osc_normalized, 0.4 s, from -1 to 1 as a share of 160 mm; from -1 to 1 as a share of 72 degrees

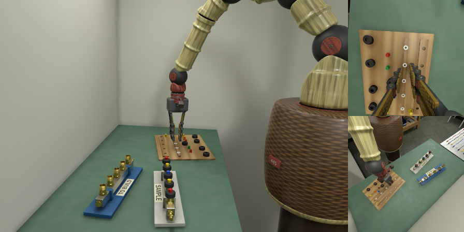R 401 -474 915, 0 1 -100, 100 -5 0, 20. Base. Camera 771 769 1333, -27 -93 -24, -96 27 3

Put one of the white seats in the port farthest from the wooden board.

[-0.010, -0.005, -0.078, -0.003, 0.000, -0.080, 0.70, 0.000, 0.000, 0.000]
